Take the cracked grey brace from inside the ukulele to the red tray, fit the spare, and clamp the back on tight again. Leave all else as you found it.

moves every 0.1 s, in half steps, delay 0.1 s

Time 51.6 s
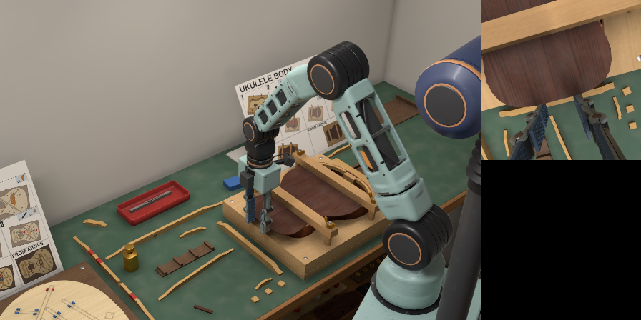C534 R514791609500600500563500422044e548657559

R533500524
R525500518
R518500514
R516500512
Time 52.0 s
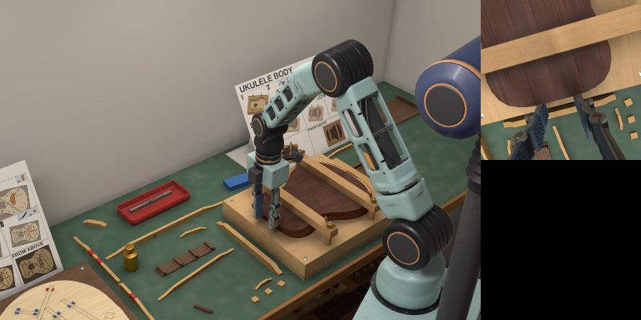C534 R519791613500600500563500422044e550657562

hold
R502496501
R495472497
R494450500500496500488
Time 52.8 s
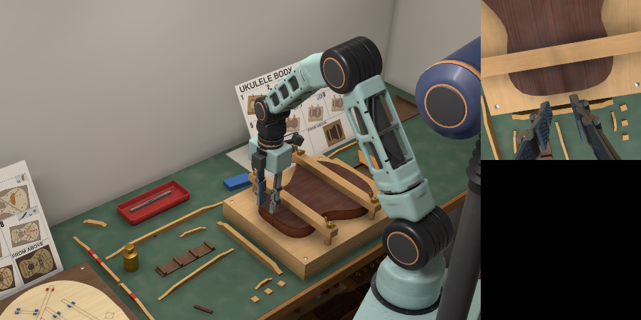C534 R520782619499600500574500433032e554655561

R486474587500422500500
R488478588500422500500
R489486577501430502500
R490492565501440502500
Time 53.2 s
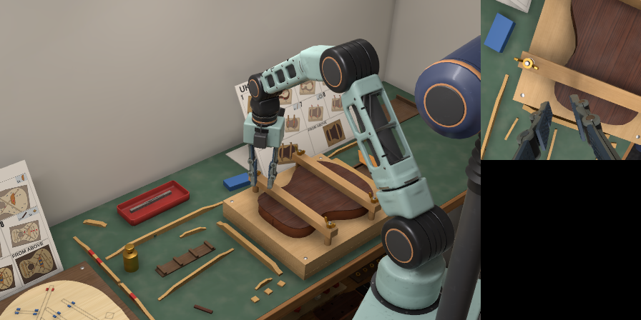C534 R517776637500600499598500482032e555662573

R490496554502450499500
R490500550502456499500
R493502545501460502500
R496502540501464502500
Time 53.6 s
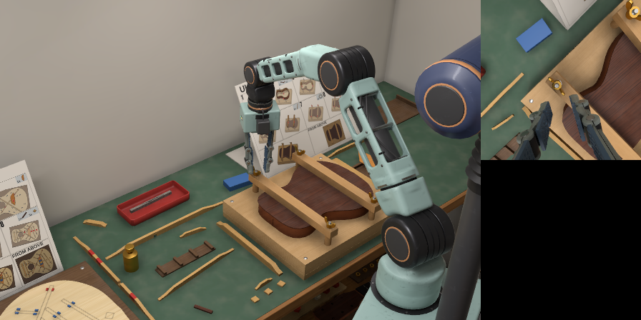C534 R514775650500600499598500522032e555669582

R497502521502480499500
R497502505
hold
R500498500501500502500
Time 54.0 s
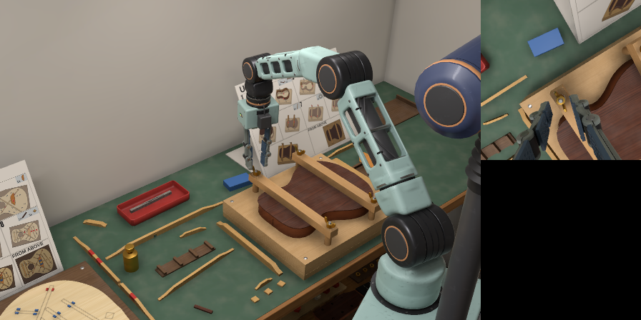C534 R513776655500600500592500538032e556673585

hold
R500500500
R500504500
R500514500
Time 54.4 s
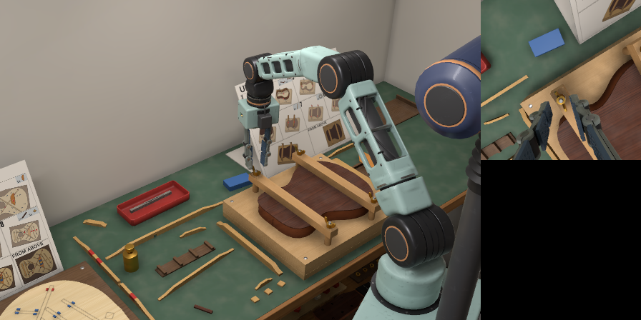C534 R513776655499600500592501538032e556673585

R500526500
R501530502
R501526502498500501468
R500516500
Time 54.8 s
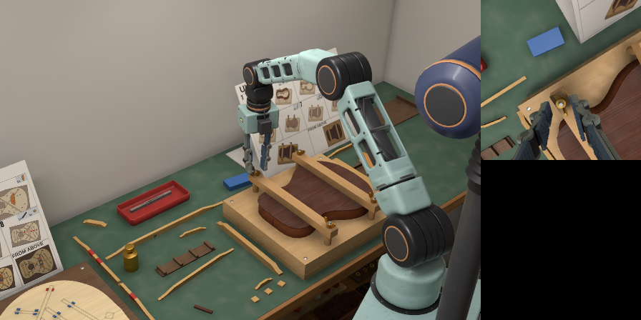C534 R513780655499600500592501538032e555675586

hold
hold
hold
hold
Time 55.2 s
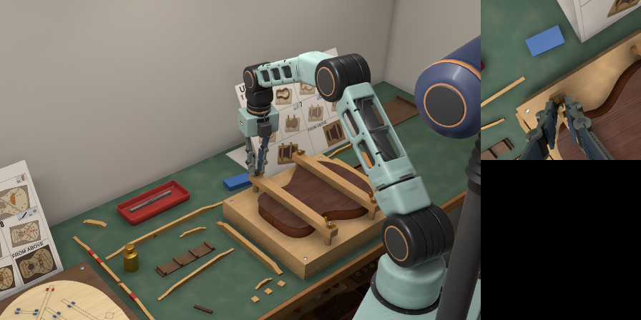C534 R513782655499600499592501538015e555676587

R500498500502506499500
R500498500500540500500
R500498500500578500500e488500495
R500498500499594498500
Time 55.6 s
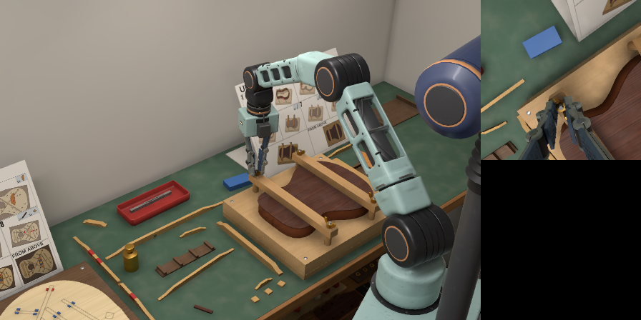C534 R513782655499600499597501526014e554676587

R500498500499598498500
R500498500499600498500
R500498500500598500500
R500498500501598498500
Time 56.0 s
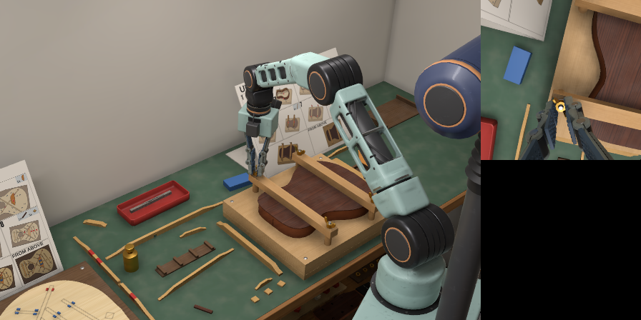C534 R513782655499600499589500455014e550676585

R500498500499598498500
R500498500499598498500
R500498500500592500500
R500498500500566500500
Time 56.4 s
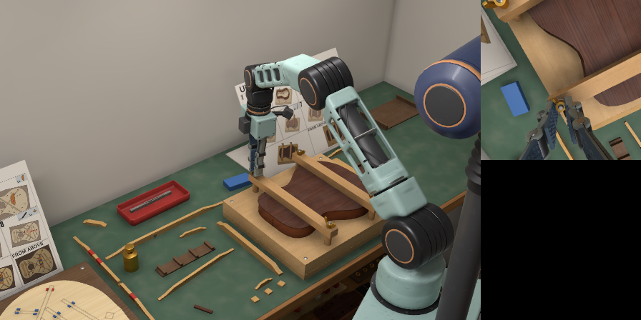C534 R513782655499600499536499407014e545677582

R500498500500536500522
hold
hold
R502500499499502498500
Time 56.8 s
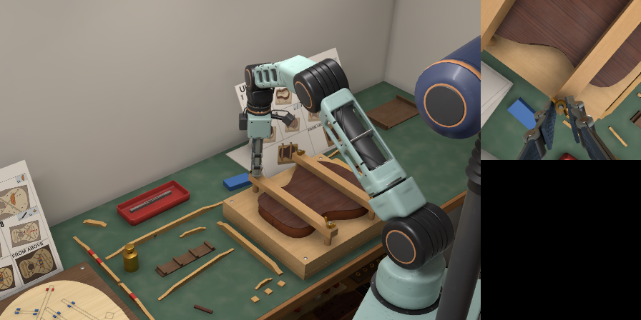C534 R513782655498600499505499400025e543677581

R502496499
R500474500502500499500
R502452501502496499496
R515460510500474500500
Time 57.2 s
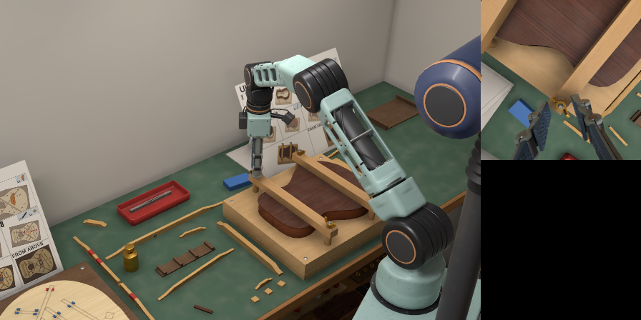C534 R513780655499600500504500400036e543676580

R529486523500448500500
R547504537500424500500
R555504543500408500500
R560500546500398500500
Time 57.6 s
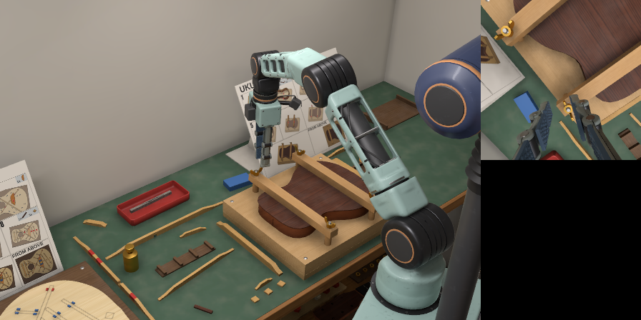C534 R519775660499600500538500407032e548675583

R558500547500398500500
R560502546500398500500
R560502548500396500500
R560502546500398500500
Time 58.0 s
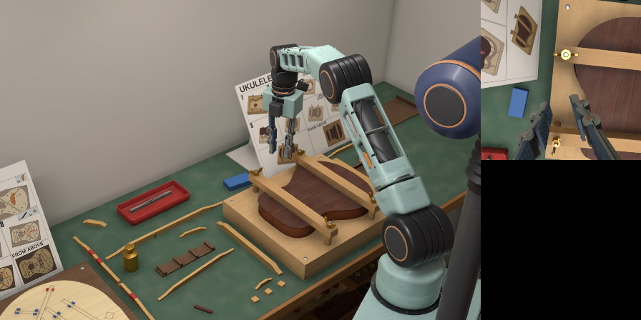C534 R532775670500600500591500459032e558679591

R555502543500404500500
R544502534501424502500
R531502525501448502500
R516500512500472500500
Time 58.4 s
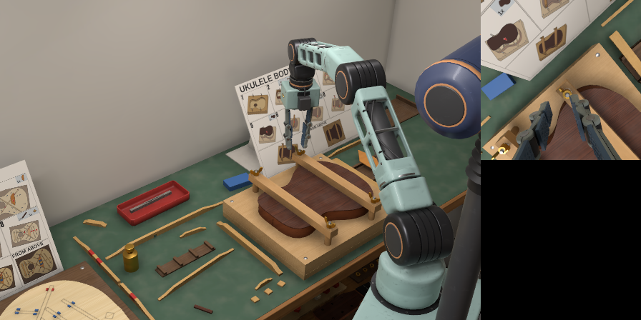C534 R543775680499600499596501526032e568684598

hold
hold
R500500500502500499500
hold
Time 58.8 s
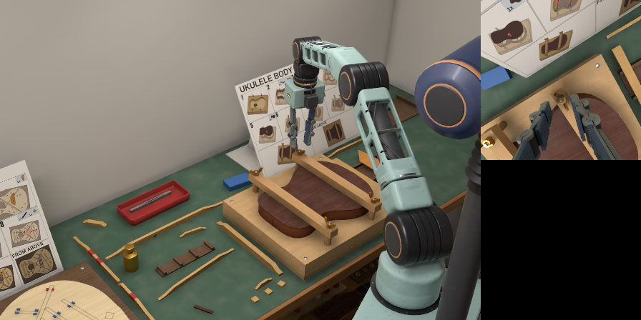C534 R545775681499600499592501538032e569686599

hold
R498504501500476500500
R500506500500452500500
R502512501500446500500
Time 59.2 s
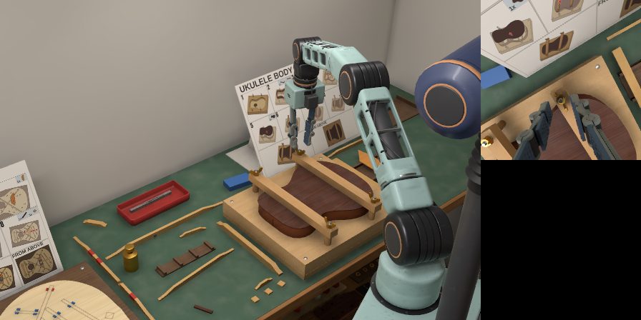C534 R545776681499600500590501545032e569685599

R501516502500454500500
R500528500500472500500
R499532498500492500468
R500522500
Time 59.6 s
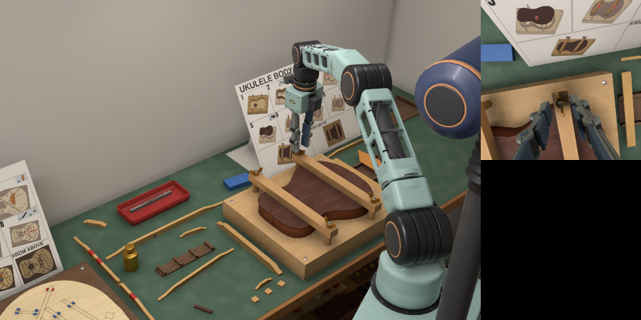C534 R545779682499600500571501571032e571687601

R501506502
R500500500
hold
hold
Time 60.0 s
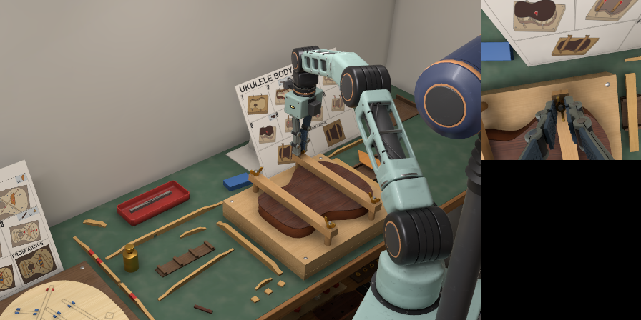C534 R545782682499600500570501571015e571688601

R500500500500506500500
R500500500500542500500
R500500500500580500500
R500500500500596500500
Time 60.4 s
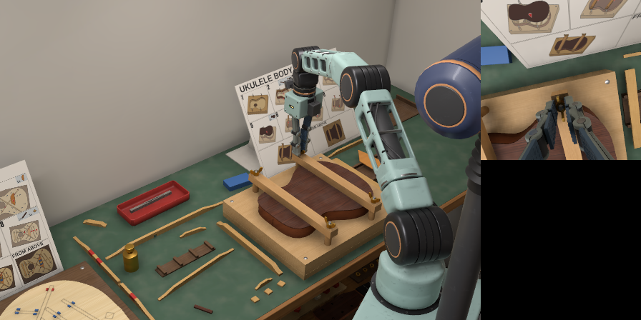C534 R545782682499600500579501561015e570688601

R500500500500598500500e489498497
R500498500500600500500
R500498500500600500500
R500498500500598500500
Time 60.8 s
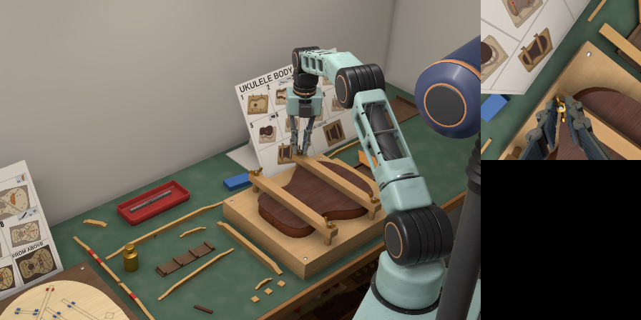C534 R545782682499600500600501492015e567688600

R500498500500600500500
R500498500499600498500
R500498500500600500500
R500498500500602500500
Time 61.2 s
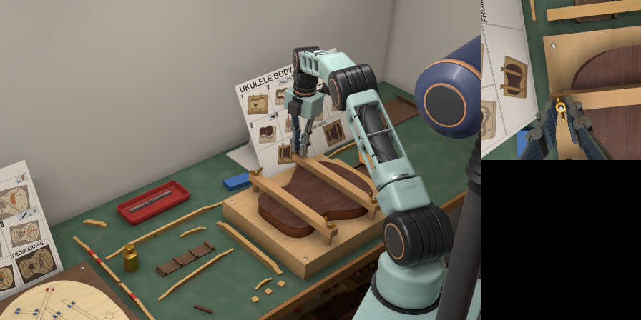C534 R545782682499600500568501427015e563688599

R500498500500596500500
R500498500500566500500
R500498500500534500522
R500498500500514500500
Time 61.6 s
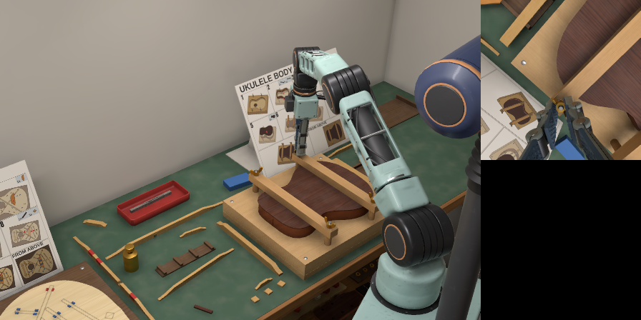C534 R545782682499600500510500401014e560689598

hold
hold
hold
hold
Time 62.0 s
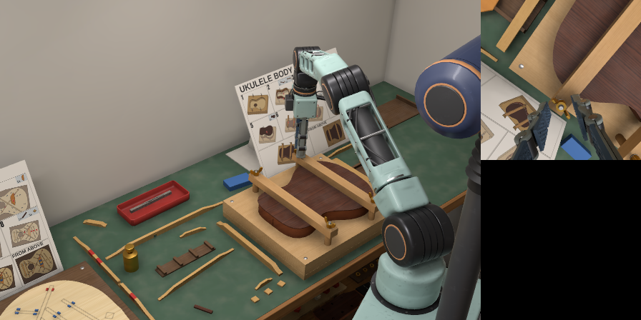C534 R545782682499600500504500400036e559689598

R500496500
R500472500
R503450495500498500496
R517462477500480500500
R534488456500456500500
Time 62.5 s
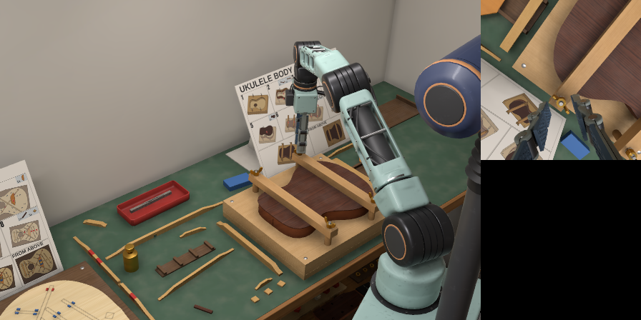C534 R546777681499600500505500400034e560686597

R553500434500436500500
R563500419500422500500
R568498414499416498500
R568500414498414499500
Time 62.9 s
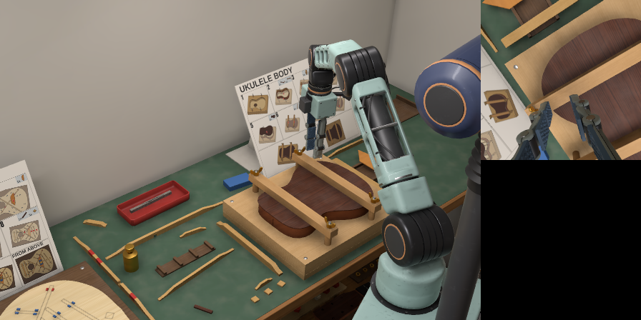C534 R556775669499600501547501412032e566671588

R567502416498418499500
R569502416498416499500
R568500414498416499500e560454451
R568500414498414501500
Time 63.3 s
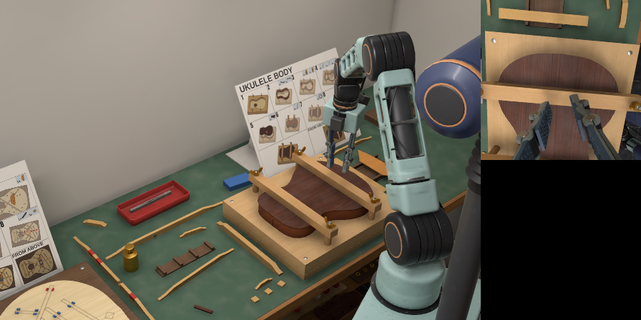C534 R571775651499600501590501456032e577657577

R568500414498416501500
R563500419498420499500
R551500435498434499500
R536500455498454499500
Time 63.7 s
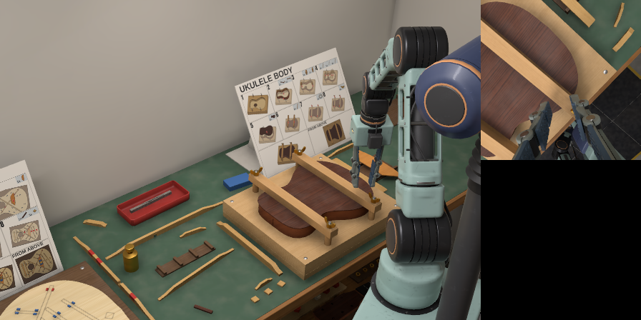C534 R586775632499600501599500517032e588649565

R519502476498476501500
R506502492500492500500
hold
hold
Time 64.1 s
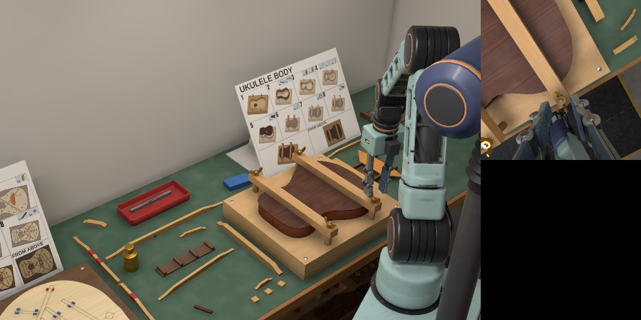C534 R591776626499600501592500538032e591647561

hold
hold
R500514500
R500528500
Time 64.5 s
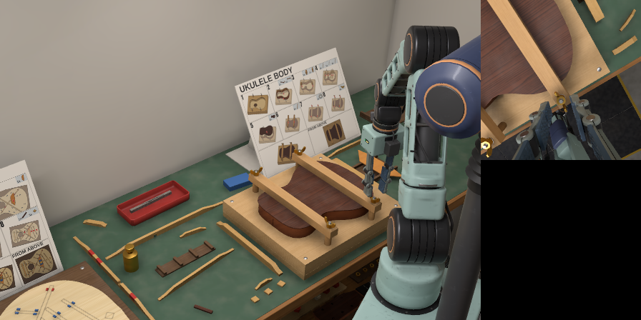C534 R591776626500600501592500538032e591647561

R500532500498500501500
R500526500498500501468
R500516500
hold
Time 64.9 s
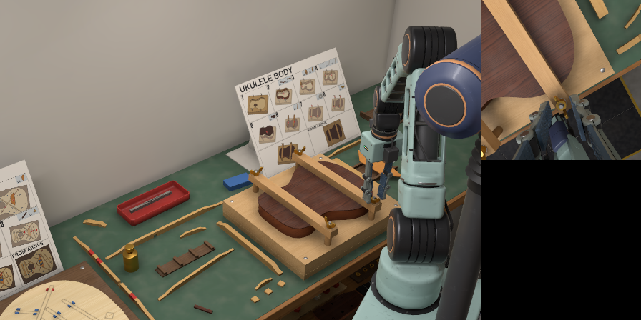C534 R591782626499600500592501538032e591649565

hold
hold
hold
R500498500500506500500
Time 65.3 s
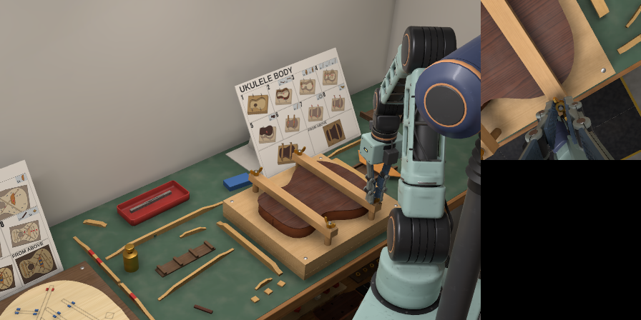C534 R591782626499600500593501538014e591649566

R500498500500540500500
R500498500499578498500
R498498501499596498500
R498498501502598499500
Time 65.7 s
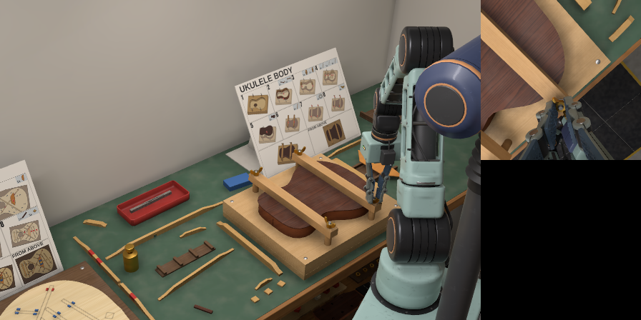C534 R591782626500600499600500509014e589649566

R500498500502596499500
R500498500500598500500
R500498500500598500500
R500498500499598498500
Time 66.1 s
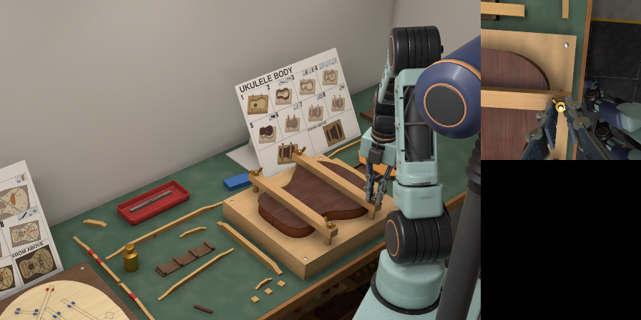C534 R591783626499600500580500440014e584649566

R500498500499598498500
R500498500499594498500
R500498500500566500500e490500501
R500498500500536500522
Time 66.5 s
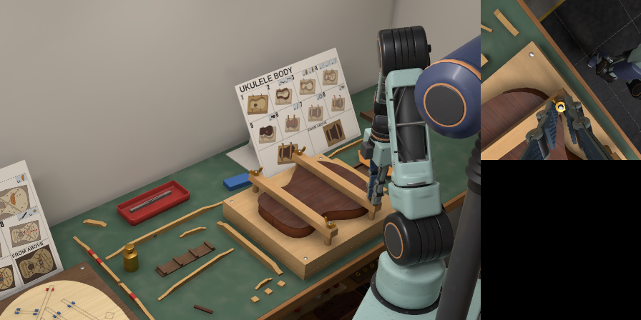C534 R591783626500600500520500402014e578650566

hold
R500498500500504500500
hold
hold
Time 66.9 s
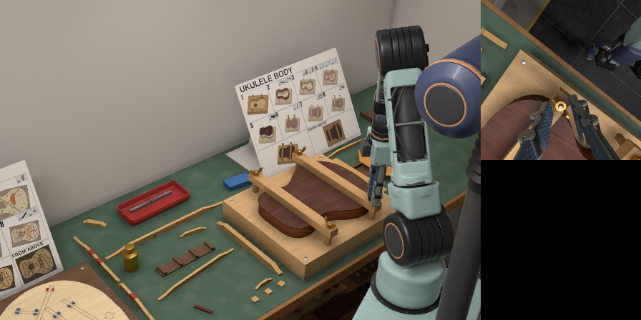C534 R591782627500600500504500400035e578650566

hold
R500496500
R500472500
R497450497500496500496
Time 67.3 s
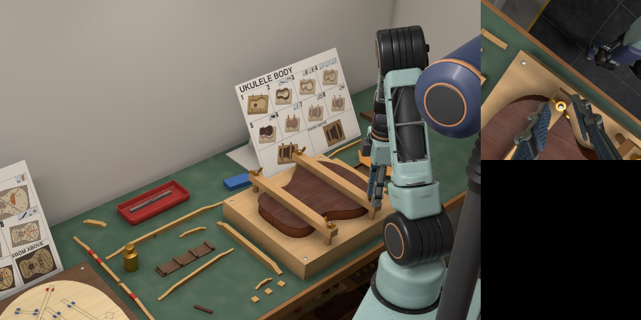C534 R591781626500600499504500400036e578650566

R486462487500474500500
R469486477500448500500
R453502465500426500500
R445502455500406500500
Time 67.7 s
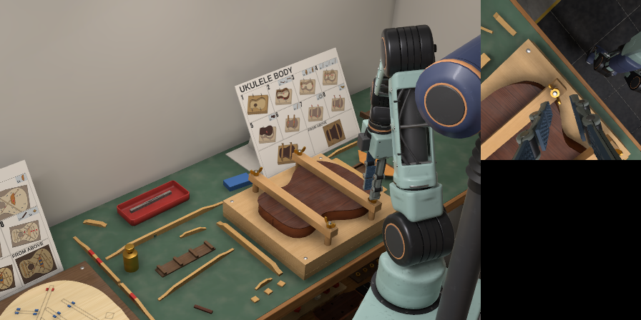C534 R586775623500600500530500405032e579646559

R442500453500400500500
R440502454498398501500
R440502454498400501500
R440502452498398501500
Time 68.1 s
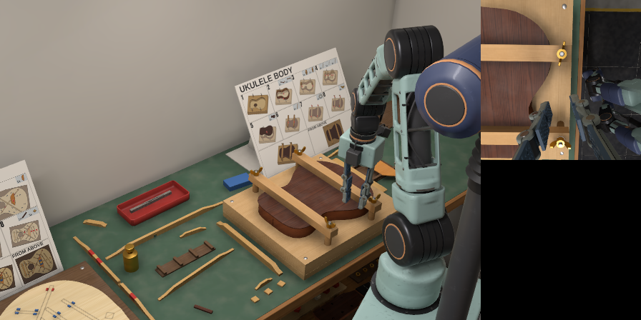C534 R574775613500600500587500451032e580643552

R442500451498398501500
R445502457499404502500
R456502466499424502500
R469500475500446500500
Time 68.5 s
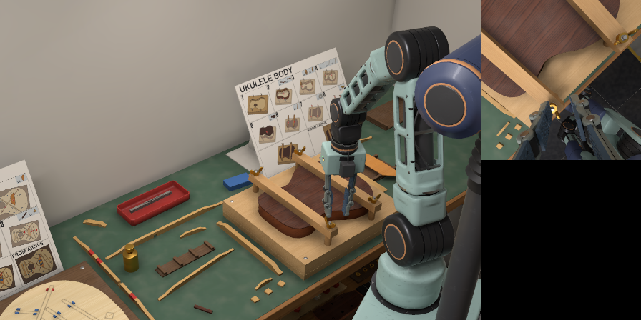C534 R562776603500600500598500521032e580641546

R482500486500472500500
hold
hold
hold
